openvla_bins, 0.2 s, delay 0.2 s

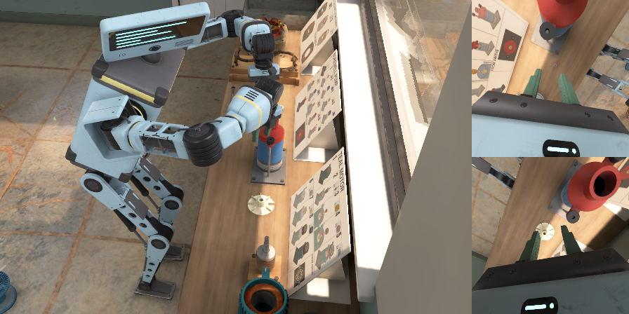R 86 -74 1699, -8 65 76, 79 -42 44, 42. L 107 -232 1900, 3 85 53, -99 9 -7, 35. Base. Camera 1360, 0 -73 -68

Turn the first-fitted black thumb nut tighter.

136 120 132 126 83 75 97 124 118 138 121 80 74 82 128 128 128
